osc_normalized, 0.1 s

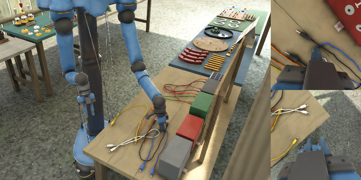R 429 -220 143, 41 0 -91, 0 -100 0, 30. L 635 188 19, 7 16 -98, 91 -41 0, 0. Base. Camera 1483 -548 1079, -70 43 -57, 50 86 4

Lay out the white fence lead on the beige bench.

[0.000, 0.000, 0.000, 0.000, 0.000, 0.000, 0.36, 0.000, 0.000, 0.012, 0.000, 0.000, 0.000, 0.62, 0.000, 0.000, 0.000]
